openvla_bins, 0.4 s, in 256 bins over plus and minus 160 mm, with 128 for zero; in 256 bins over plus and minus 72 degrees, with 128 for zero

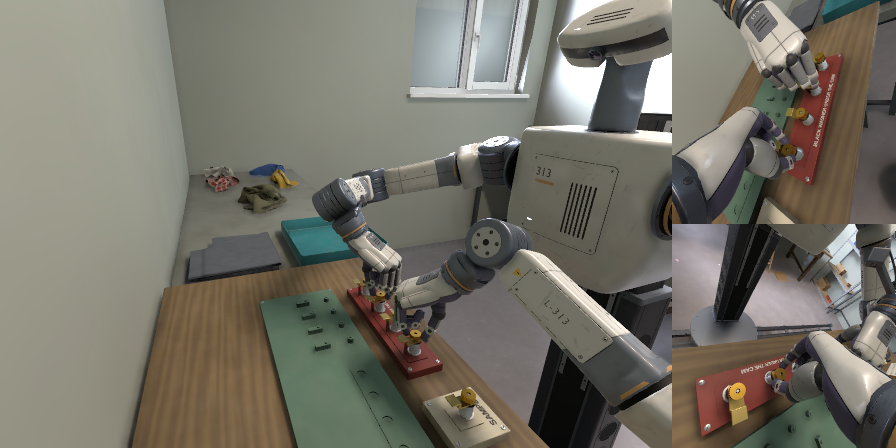R 96 146 740, -1 94 34, 90 16 -40, 7, tips 15 31 125, 15 63 126, 6 43 74, -10 40 66, -22 39 60. L 143 192 616, -1 94 34, 90 16 -40, 7, tips 15 -31 124, 15 -64 125, 6 -43 74, -10 -40 66, -21 -39 60. Base. Camera 457, 0 -94 -35

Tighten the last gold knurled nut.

128 128 128 128 161 140 0 129 134 126 129 122 126 128 128 125 128 128 126 129 129 126 129 128 128 128 161 140 0 129 124 127 129 132 127 128 128 127 128 128 127 128 128 126 128 128 128
